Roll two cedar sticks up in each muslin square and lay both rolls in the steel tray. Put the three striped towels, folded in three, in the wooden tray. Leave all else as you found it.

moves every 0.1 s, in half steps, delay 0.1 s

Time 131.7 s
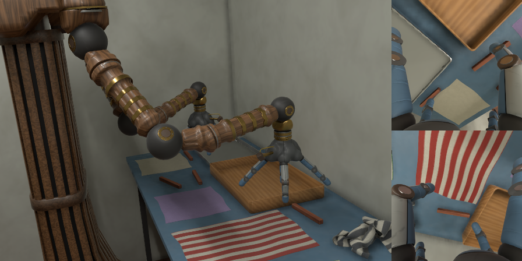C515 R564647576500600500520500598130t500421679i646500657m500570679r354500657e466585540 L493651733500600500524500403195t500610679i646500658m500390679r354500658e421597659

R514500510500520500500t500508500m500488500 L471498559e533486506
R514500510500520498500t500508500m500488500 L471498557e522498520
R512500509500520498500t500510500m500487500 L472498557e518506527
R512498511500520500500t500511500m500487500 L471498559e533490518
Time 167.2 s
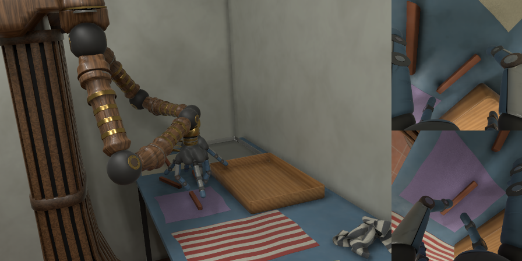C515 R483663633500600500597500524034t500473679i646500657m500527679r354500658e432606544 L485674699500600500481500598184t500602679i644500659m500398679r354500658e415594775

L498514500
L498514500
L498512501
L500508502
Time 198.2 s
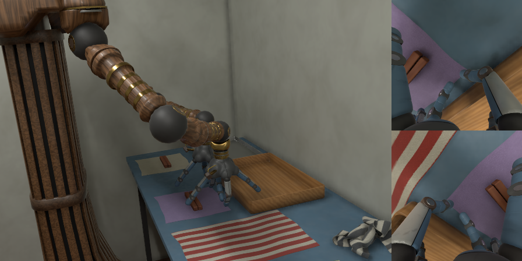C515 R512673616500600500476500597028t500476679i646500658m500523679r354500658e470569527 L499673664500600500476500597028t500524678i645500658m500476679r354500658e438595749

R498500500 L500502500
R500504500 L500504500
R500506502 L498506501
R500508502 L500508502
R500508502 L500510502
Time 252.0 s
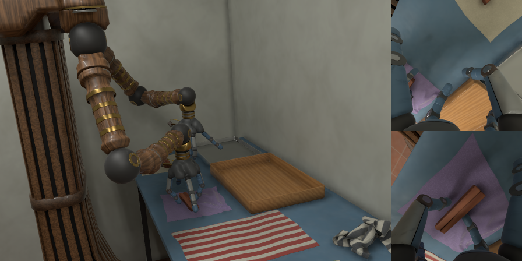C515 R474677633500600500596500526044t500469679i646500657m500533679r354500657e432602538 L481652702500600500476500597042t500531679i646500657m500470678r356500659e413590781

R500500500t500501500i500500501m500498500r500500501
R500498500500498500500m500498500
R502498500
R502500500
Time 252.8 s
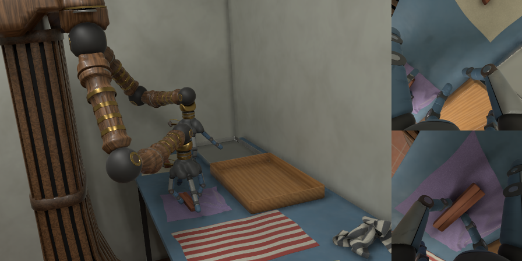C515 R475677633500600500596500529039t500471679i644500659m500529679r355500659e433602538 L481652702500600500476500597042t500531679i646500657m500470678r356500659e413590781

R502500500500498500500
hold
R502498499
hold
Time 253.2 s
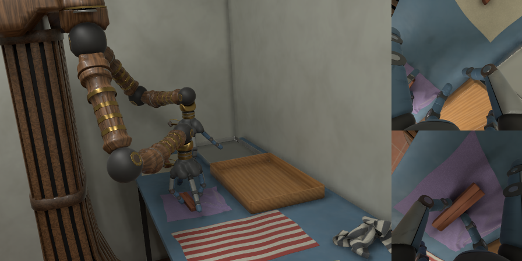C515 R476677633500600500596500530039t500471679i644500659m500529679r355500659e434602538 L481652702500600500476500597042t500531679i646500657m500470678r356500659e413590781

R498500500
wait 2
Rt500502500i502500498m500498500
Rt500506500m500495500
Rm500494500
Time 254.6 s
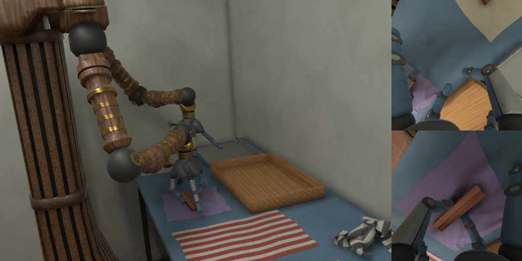C515 R476677633500600500596500529032t500475680i644500659m500527680r356500660e434601538 L481652702500600500476500597042t500531679i646500657m500470678r356500659e413590781

R500490500t500506498m500491497
R500486500
R500482500t500506497m500490496
R504482501t500506497m500489495
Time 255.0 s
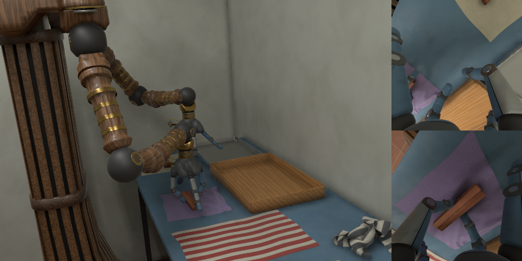C515 R477675633500600500596500529032t500476680i644500659m500527681r357500660e434601538 L481652702500600500476500597042t500531679i646500657m500470678r356500659e413590781

R512486503500502500500t500507497m500488495
R516492502500504500500t500507497m500488494
R516496502500504500500m500487494
R518498502500504498500t500508496m500487493
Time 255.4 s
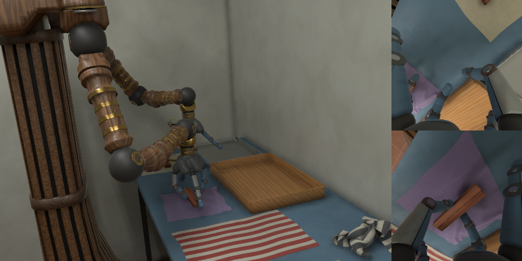C515 R480672633499600500596501527031t500475680i644500659m500526681r357500660e435602540 L481652702500600500476500597042t500531679i646500657m500470678r356500659e413590781

R518498502500504498500m500486493
R518498500500504500500
R518500500500506500500t500509495m500486493
R516502502m500485492
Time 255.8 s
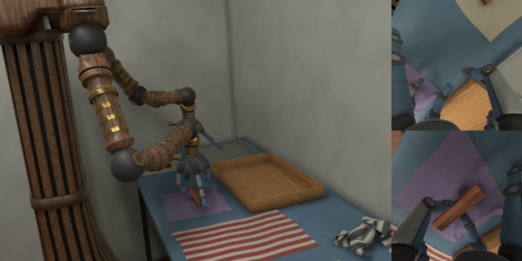C515 R485673634499600500597500524031t500475680i644500659m500526680r357500660e436603542 L481652702500600500476500597042t500531679i646500657m500470678r356500659e413590781

R516504502500504498500t500510495
R510510500m500484492
R504516501e497508512
R500514500t500511495
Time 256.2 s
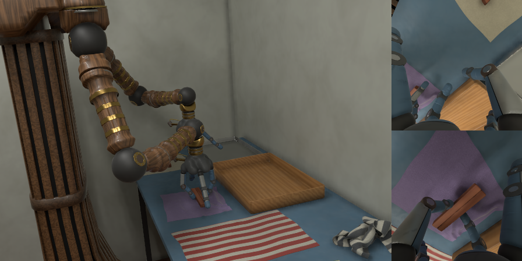C515 R487674634500600500598500522031t500475679i644500659m500525680r357500660e435604544 L481652702500600500476500597042t500531679i646500657m500470678r356500659e413590781

R498510500m500483492
R498506500t500512494
Rm500482491
R498498500
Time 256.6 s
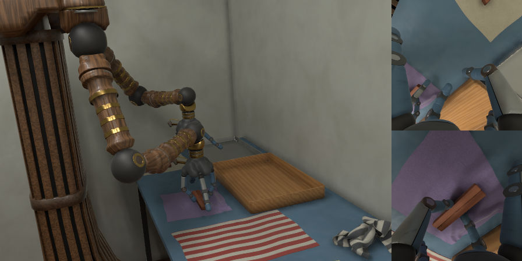C515 R487677634500600500598500522030t500475679i644500659m500525680r357500660e435604544 L481652702500600500476500597042t500531679i646500657m500470678r356500659e413590781

Rt500513494m500481491
Rm500481490
Rm500480490
Rt500513494
R498500500498502500500t500514494
R498500500498504500500t500514493m500479489
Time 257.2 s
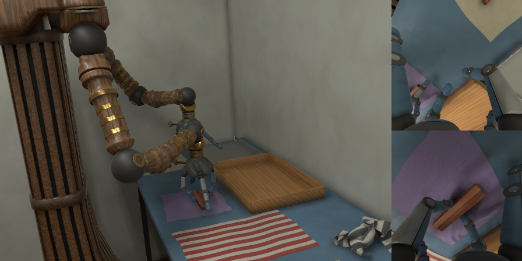C515 R488677634500600500598500522030t500476679i644500659m500525680r357500660e435604544 L481652702500600500476500597042t500531679i646500657m500470678r356500659e413590781

R498498500500504500500m500478489
R498498500500504500500t500514493
Rt500515493
Rm500477488
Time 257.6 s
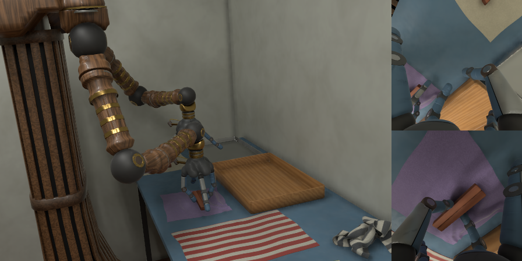C515 R487677634500600499598500519030t500476680i644500659m500526680r357500660e435605545 L481652702500600500476500597042t500531679i646500657m500470678r356500659e413590781

Rt500515492
Rm500476487
Rt500511492m500480488
Rt500505493m500485489
Rt500504493m500487489
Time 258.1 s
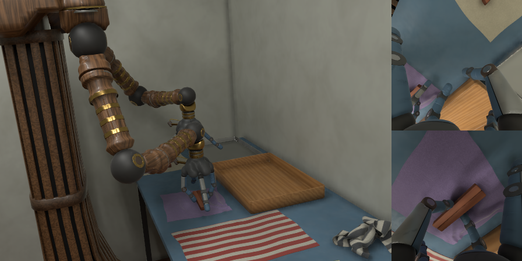C515 R487677634500600499598500519030t500475679i645500659m500525679r357500660e435605545 L481652702500600500476500597042t500531679i646500657m500470678r356500659e413590781

Rt500504494m500490490
Rt500504496m500492493
Rm500494496
Rt500504498m500496498
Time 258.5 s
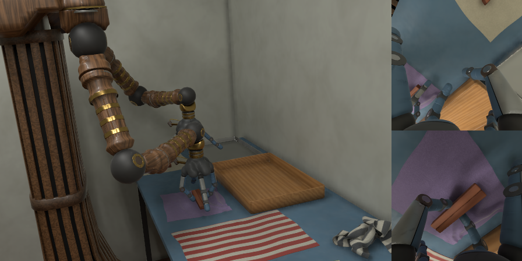C515 R487677634500600499598500519032t500472676i645500659m500523673r357500660e435605545 L481652702500600500476500597042t500531679i646500657m500470678r356500659e413590781

Rt500504499m500498499
Rt500503499m500499500
Rt500502500m500500501
Rt500501501m500501502
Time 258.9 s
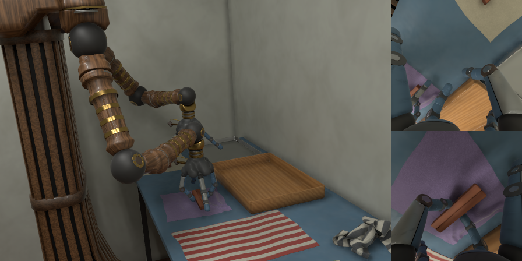C515 R487677634500600499598500519033t500472676i645500659m500524674r357500660e435605545 L481652702500600500476500597042t500531679i646500657m500470678r356500659e413590781

Rt500500501m500502502
Rt500500501m500502502
Rt500499501m500503502
R498486500t500497502m500504502 L501500494
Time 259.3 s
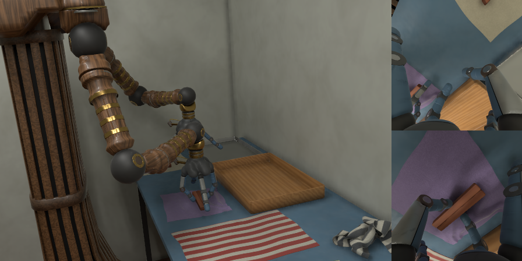C515 R487677634500600499598500519037t500472678i645500659m500528678r357500660e435605545 L481652702500600500476500597042t500531679i646500657m500470678r356500659e413590781

R498466500t500497501m500504501 L506502485
R498456500 L509504480
R500454500 L511504480
R500454500 L511502480
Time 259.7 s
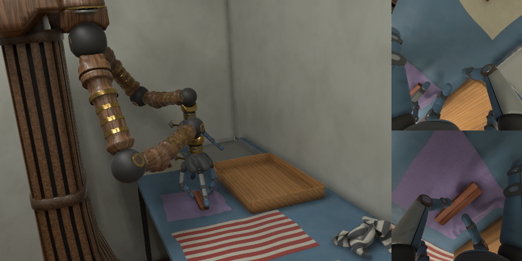C515 R487669634500600500598500519043t500469679i645500659m500531679r357500660e436604544 L483653699499600500476500597042t500531679i646500657m500470678r356500659e417591778

R498456500 L511502480
R498470500 L505500487
R498488500
L498498500
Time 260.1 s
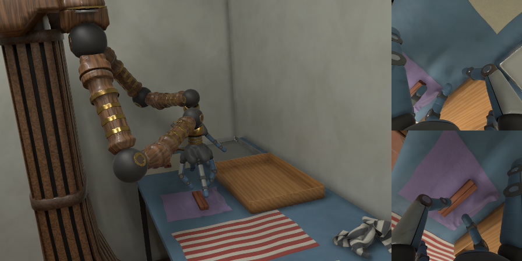C515 R488662634500600500598500519044t500469679i645500659m500532679r357500660e437604544 L485654696499600500476500597042t500531679i646500657m500470678r356500659e419592776

hold
Rt500501500i501500499m500499500r497500497 Lr498500498
R500498498500496500500t500505500m500496500 L500500498t500496500m500504500
R505498495500488500500 L502500492
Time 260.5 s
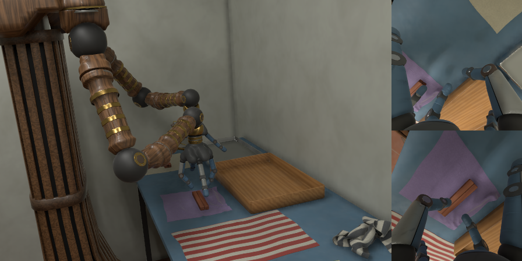C515 R488662634500600499598500520041t500470679i644500659m500531679r357500660e437604544 L485654696500600500476500597040t500530679i646500657m500470679r357500660e419592776

R511498490500480500500t500505500i502500498m500495500r497500497 L505502487t500496500m500504500
R515498487500472500500t500504500m500495500 L508504483m500501500
R516498485502468500500t500501499m500498499r497500497 L509504482t500497499i498500502m500504498r498500498
R518498484502468500500t500504498i500500499m500494497r499500499 L509502482t500498500i499500500m500503500r497500497
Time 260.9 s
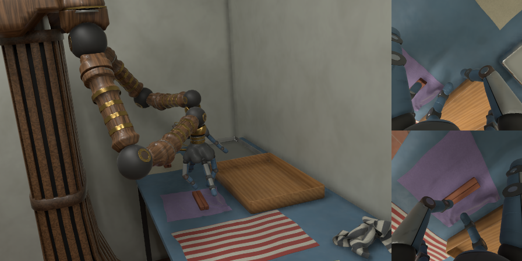C515 R491661631500600500592500539030t500476678i643500660m500525679r358500661e442599540 L487655692499600500476500597032t500526678i646500657m500474678r357500660e422592773

R518496484500468500500t500499500i503500497m500501500r496500496 L509502482t500498499i499500501m500504499r498500498
R516496483500470500500t500502500i503500497m500497499r497500497 L507504481t500501501i501500499m500498501r496500497
R516496485500470498500t500504499i501500499m500494498r500500499 L507504481t500499500m500501500
R516496485500468498500t500506497i495500504m500491496r505500504 L509502482t500496498i496500503m500506497r499500499
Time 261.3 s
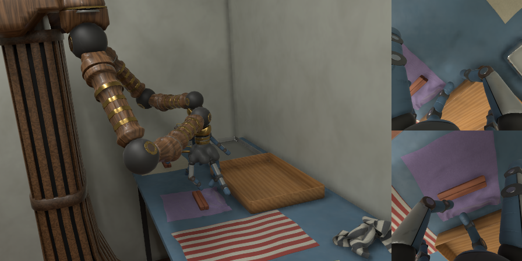C515 R496661627500600500577500563021t500480677i640500663m500520676r362500664e448593535 L490656687499600500476500597028t500524678i646500658m500476678r355500659e425593769

R516498483500468500500t500504498i493500506r506500505 L508502483t500501500i500500499m500499500r498500498
R518498486500468500500t500496502i498500501m500506503r501500500 L509504482t500498499i499500501m500503499r501500501
R518496486500468500500t500496502i511500491m500506503r489500490 L509504482t500495498i496500504m500506497r506500505
R518496486500470500500t500495503i509500493m500507504r492500493 L508502483t500491496i493500506m500512494r508500506
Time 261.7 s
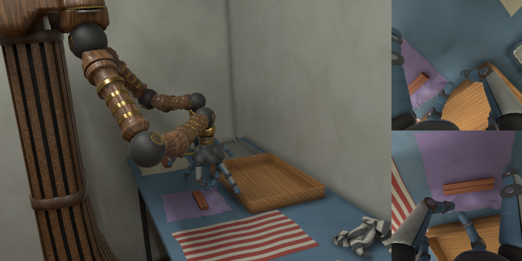C515 R500661624500600499561500579023t500478678i637500665m500521677r364500665e454586531 L492657683499600500476500597021t500521677i644500659m500480676r357500660e429593765

R518498486500470500500t500498501i509500493m500503502r490500492 L508502483t500504502i499500501m500495503r502500502
R518498486500468500500 L507502481t500506504i505500495r494500495
R515498487500468500500 L510504478t500506503m500491504
R513498489500470500500 L511504474m500497501e523494481
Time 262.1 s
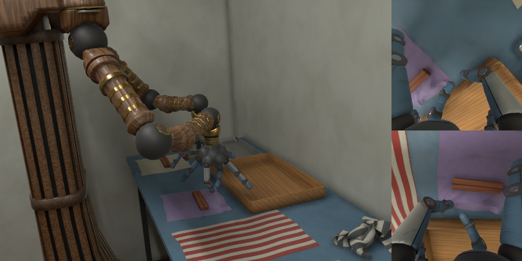C515 R504661621500600499540501592028t500476679i644500659m500524679r354500657e460580528 L495658679499600500476500597027t500524679i644500659m500477678r356500660e432593762

R513500491500470500500 L511504474r497500497
R512500493500468500500 L511504474
R512500493500468500500 L511506472
R513498491500468500500 L511504472
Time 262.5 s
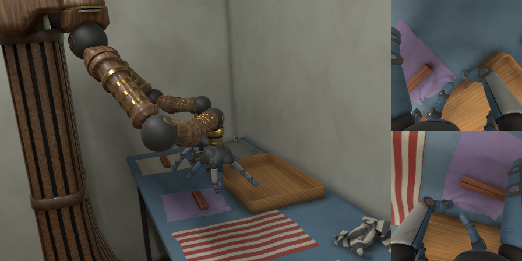C515 R508661619500600499516501599028t500476679i645500659m500524679r354500657e465573526 L498659672499600500476500597028t500524679i646500657m500476678r356500660e437593757

R513498491502470499500 L511504472
R512500493500470500500 L511504472
R512500493500468500500 L509504471
R515500491500468500500 L509504473
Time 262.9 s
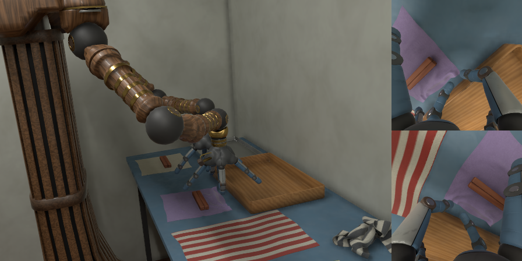C515 R512661616500600500488500599028t500476679i645500659m500524679r354500657e469568525 L501661665499600500476500597028t500524679i646500657m500476678r356500660e441592751

R512500495500474500500 L508504477
R507498496500482498500 L506502483
R502498499500490498500 L502500490
R498498500500496500500
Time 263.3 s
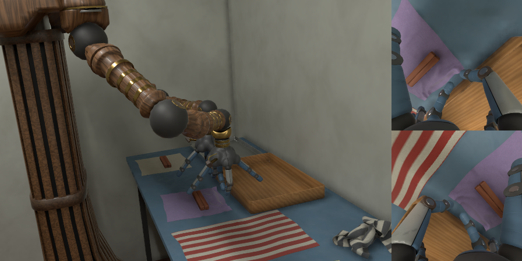C515 R514662615500600500476500597028t500476679i645500659m500524679r354500657e471564524 L502661661499600500476500597028t500524679i646500657m500476678r356500660e443592747

hold
hold
hold
R498512501 L498512501
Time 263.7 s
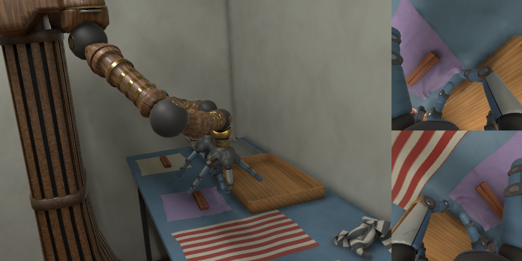C515 R514662615500600500476500597028t500476679i645500659m500524679r354500657e471564524 L502661661500600500476500597028t500524679i646500657m500476678r356500660e443592747

R498524501 L498524501
R498528501 L498530501
R498528501 L498528501
R498528500 L496528501
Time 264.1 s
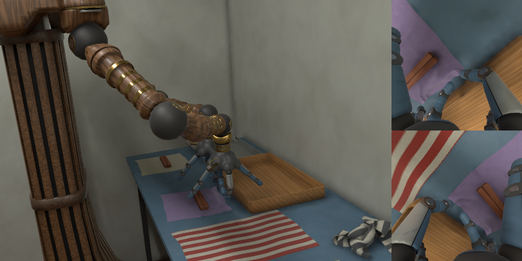C515 R514668615500600500476500597028t500476679i645500659m500524679r354500657e471567526 L503668661500600500476500597028t500524679i646500657m500476678r356500660e442594746

R498524501 L496526501e501502496
R498514501 L498516501
hold
hold
